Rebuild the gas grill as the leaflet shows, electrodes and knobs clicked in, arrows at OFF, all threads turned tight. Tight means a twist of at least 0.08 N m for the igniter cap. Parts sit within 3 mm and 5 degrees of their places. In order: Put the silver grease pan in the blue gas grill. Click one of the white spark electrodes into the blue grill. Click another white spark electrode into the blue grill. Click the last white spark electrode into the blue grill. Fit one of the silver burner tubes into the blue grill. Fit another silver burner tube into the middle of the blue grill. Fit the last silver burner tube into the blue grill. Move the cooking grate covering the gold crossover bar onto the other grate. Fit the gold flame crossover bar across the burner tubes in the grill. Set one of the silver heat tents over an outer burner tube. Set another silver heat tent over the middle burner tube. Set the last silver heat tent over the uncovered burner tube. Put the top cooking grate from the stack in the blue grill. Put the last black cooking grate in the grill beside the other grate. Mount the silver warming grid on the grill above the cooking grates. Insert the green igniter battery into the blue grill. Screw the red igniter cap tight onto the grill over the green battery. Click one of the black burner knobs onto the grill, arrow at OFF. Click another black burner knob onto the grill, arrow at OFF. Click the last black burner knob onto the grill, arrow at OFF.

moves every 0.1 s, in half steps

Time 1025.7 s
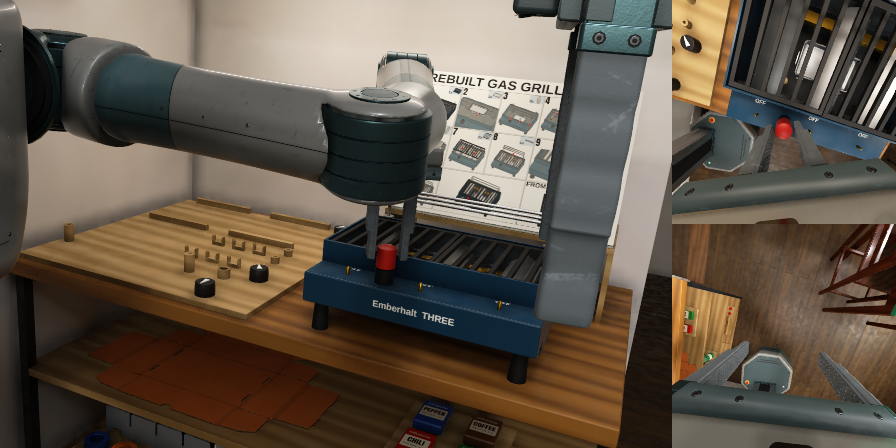C516 R532524338500600500471500404128e460471294 L523577495500600501599500515038e508520413

L497498500499364499500
L497498500499366499500
L497498500500366500500
L497498500500366500500
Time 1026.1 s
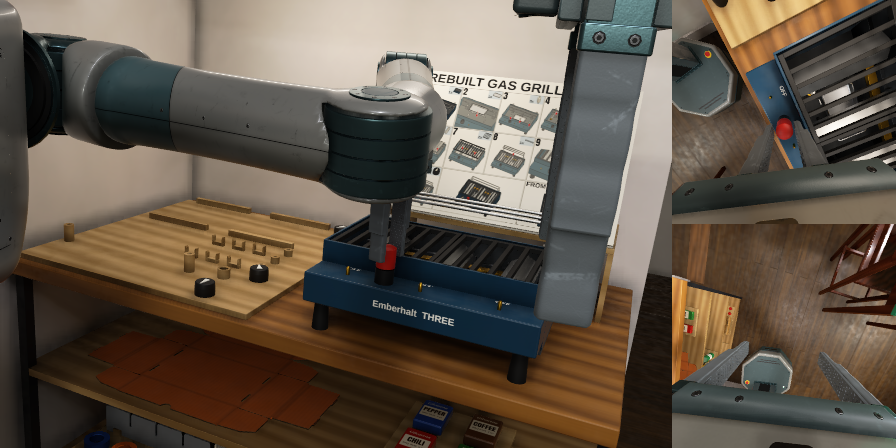C516 R532524338500600500471500404128e460471294 L523577495500600500557500582038e509520413

L497498500499364499500
L499498501499364499500
L499498501499366499500e500498500
L499498501500366500500
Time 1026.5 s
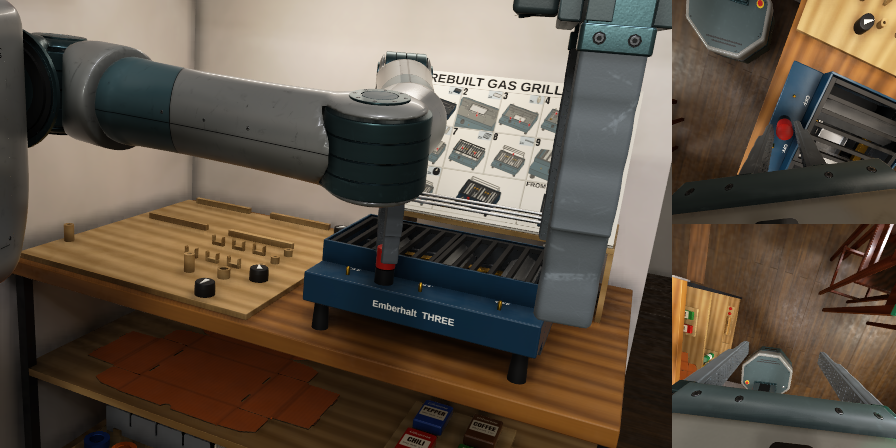C516 R532524338500600500471500404128e460471294 L523577496500600500479500598038e509520413

L497498500500366500500
L497500500500368500500
L499498499499388499500
L499498499499412499500
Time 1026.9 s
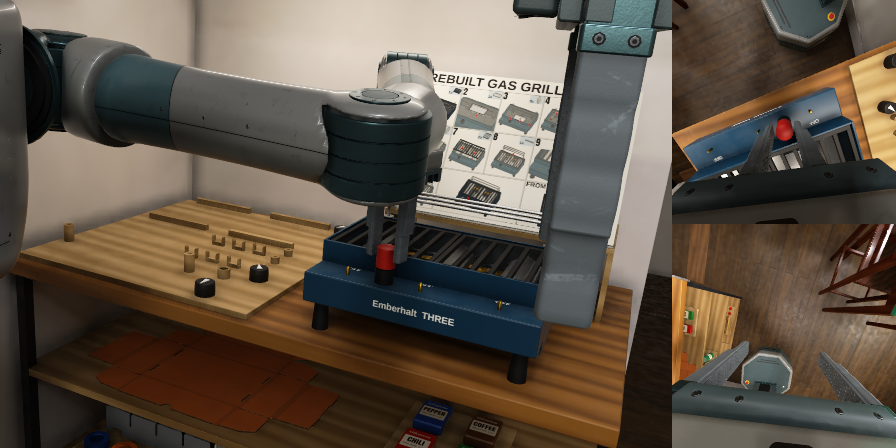C516 R532524338500600500471500404128e460471294 L523577495500600500417500556038e508520413

L497498500499448499500
L497498500500476500500
hold
L499498501501498499462
